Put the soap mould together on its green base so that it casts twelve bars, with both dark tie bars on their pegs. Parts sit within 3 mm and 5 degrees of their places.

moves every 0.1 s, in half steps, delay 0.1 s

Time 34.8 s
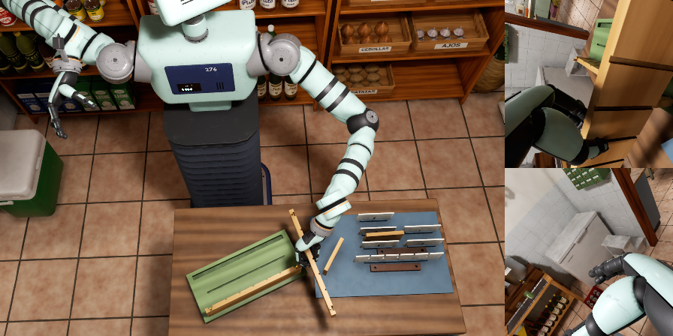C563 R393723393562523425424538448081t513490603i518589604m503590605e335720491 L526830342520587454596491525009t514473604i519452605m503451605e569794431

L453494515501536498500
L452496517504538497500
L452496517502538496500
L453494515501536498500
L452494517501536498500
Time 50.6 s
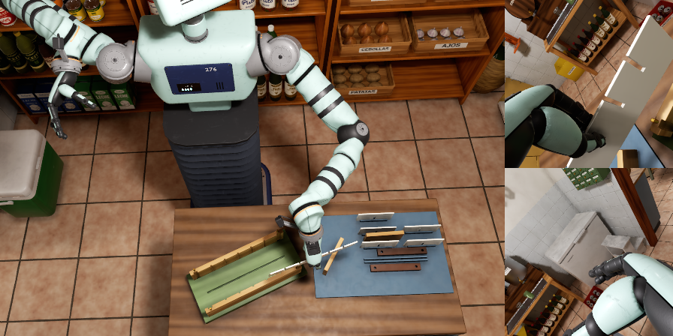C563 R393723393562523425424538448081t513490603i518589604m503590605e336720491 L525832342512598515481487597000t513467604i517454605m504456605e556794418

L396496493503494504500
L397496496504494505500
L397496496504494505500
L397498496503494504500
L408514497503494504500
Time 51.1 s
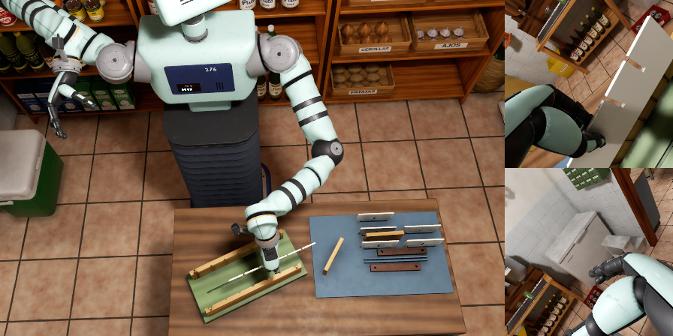C563 R393723393562523425424538448081t513490603i518589604m503590605e336720491 L496832340508598520476482595000t513467604i517454605m504456605e536795406

L426546498
L453568499501498503500
L483578502
L501570503
L505552503
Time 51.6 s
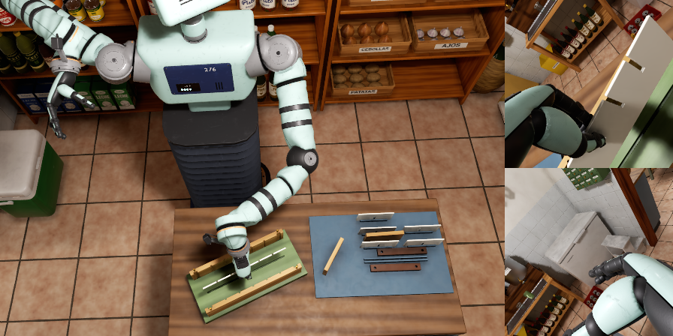C563 R393723393562523425424538448081t513490603i518589604m503590605e336720491 L481848339506597522473480594000t513467604i517454605m504456605e525801406

L504532505
L503512504498500499500
hold
hold
hold
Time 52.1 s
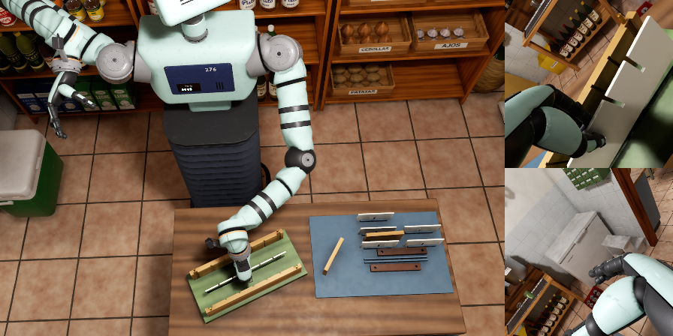C563 R393723393562523425424538448081t513490603i518589604m503590605e336721491 L482854339507597522473481594000t513467604i517454605m504456605e524802407

hold
hold
L505498503
hold
hold
L502496501
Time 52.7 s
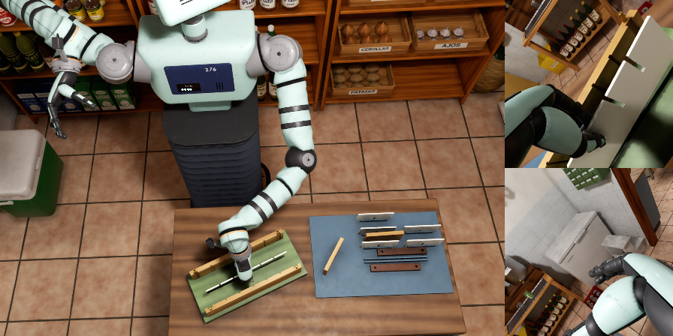C563 R393723393562523425424538448081t513490603i518589604m503590605e335721491 L482854339507597522473481594000t513467604i517454605m504456605e524802407

hold
L502498501
L502504501502500501500
L500510500504502502500
L501510498503502504500
L500506500501502503500
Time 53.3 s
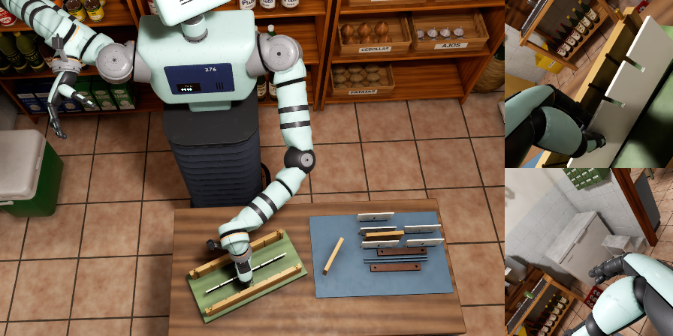C563 R393723393562523425424538448081t513490603i518589604m503590605e336721491 L482857339505597523474479594000t513467604i517454605m504456605e523802407

L502502501500504500500
L501500503498506499500
L502500505492506498500
L500500509486504497500e518506505
L497498514478498490500
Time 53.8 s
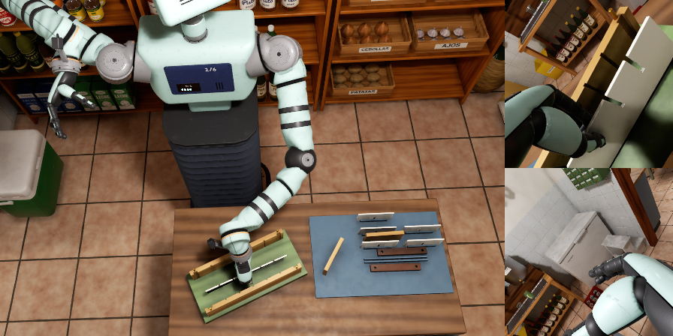C563 R393723393562523425424538448081t513490603i518589604m503590605e336721491 L482858339508598518478484596000t513467604i517454605m504456605e525803408

L495498518471492486500
L499500515477492487500
L503500511489496491500
L503500506496500495500
L503502504500500496500
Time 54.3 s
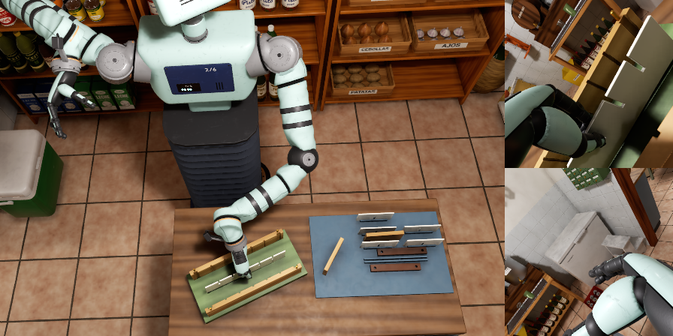C563 R393723393562523425424538448081t513490603i518589604m503590605e336721491 L482858342517599502473502596000t513467604i517454605m504456605e526807411

L502504501503500495500
L498504499505500496500
L498502499504500497500
hold
L501496503
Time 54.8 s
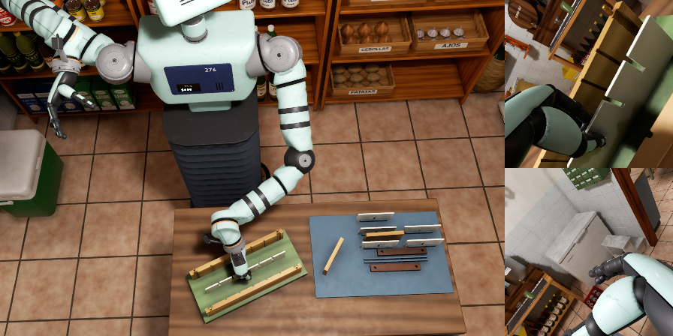C563 R393723393562523425424538448081t513490603i518589604m503590605e336721491 L481860341520598505473501596000t513467604i517454605m504456605e524807410

hold
hold
R506498501501498498500 Lt499490496m500503498
R514500499503494490500e494502490
R527502497504488480500e489504483
R540506494508480468500e481508472
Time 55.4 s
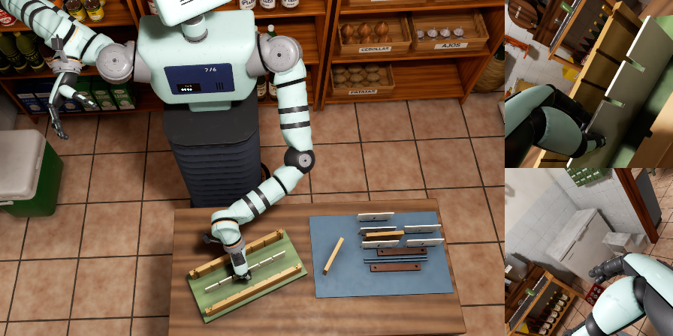C563 R395724393566521428428543446081t513490603i518589604m503590605e334721488 L481860341520598505473501596000t513467604i517454605m504456605e524807410

R552504492513474455500e477512460
R561498493518470442500e473518449
R568492492522466430500e472524439
R568480492526464416500e469534428
R563466489533464402500e469542419
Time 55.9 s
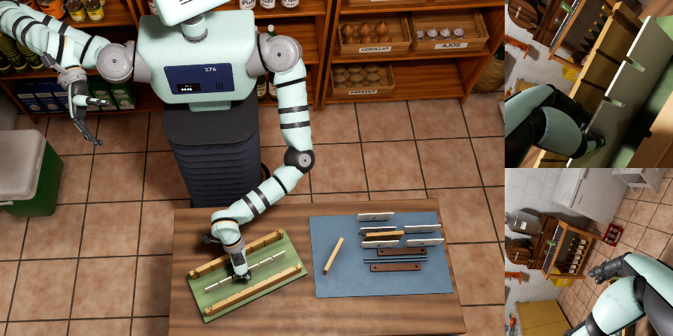C563 R411723390586489450477579443081t513490603i518589604m503590605e327727473 L481860341520598505473501596000t513467604i517454605m504456605e524806410

R549454481542466391500e474550410
R528448465549472381500e480560404
R506452444559478373500
R479468418571486368500
R460500391581492364500
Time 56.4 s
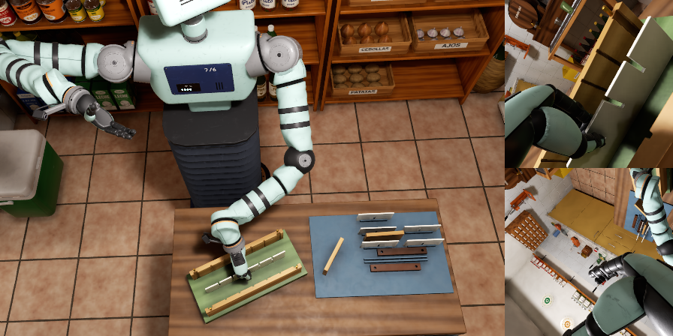C563 R417709379548430446577562488081t513490603i518589604m503590605e323743447 L481860341520598505473501596000t513467604i517454605m504456605e524806410

R443540368588502366500e518612396
R431568352587512375500e531618403
R421574349583518391500e546608413
R418572359578520408500e556604423
R425588372577514419500e567602432
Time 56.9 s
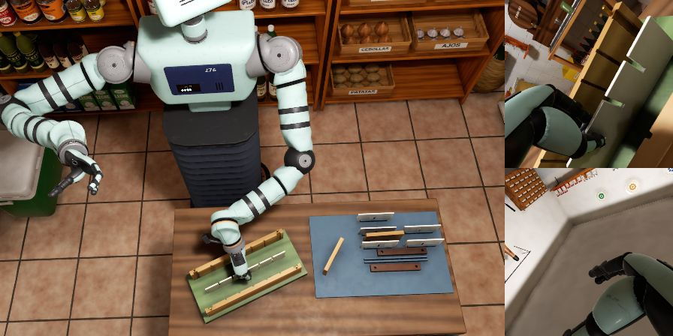C563 R396724339478481404589457488081t513490603i518589604m503590605e332772423 L481860341520598505473501596000t513467604i517454605m504456605e524806410

R444608387579502423500e577598439
R471610404578488420500e589586442
R503596420570476415500e604570441
R536574435561464410500e614552442
R568562451553454408500e618536447
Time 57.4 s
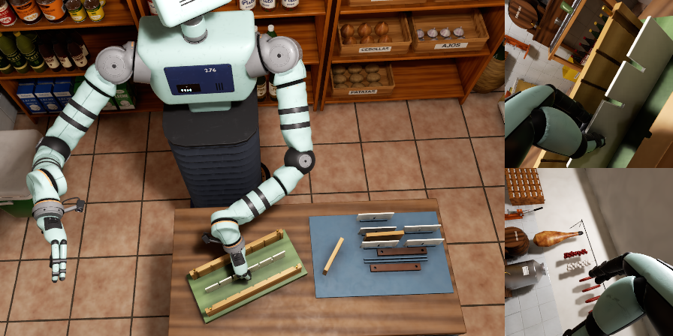C563 R388754311506560420546427449081t513490603i518589604m503590605e357793407 L481860341520598505473501596000t513467604i517454605m504456605e524807410

R592562466547448414500e617524457
R600582475546456434500e607512468
R596620480552470467500e588502478
R577656488561484502500e564494483
R555668503563492526500e547490485
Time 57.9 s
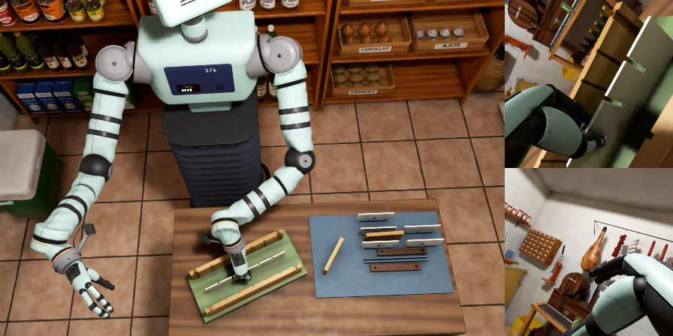C563 R414782303566568469527439426081t513490603i518589604m503590605e383796399 L482860341520598505473501596000t513467604i517454605m504456605e524806410

R535656519560494536500e536486488
R520630529553496536500e529486489
R512600532542498532500e524486490
R509570530531498526500e520488493
R503542524520498518500e512488495
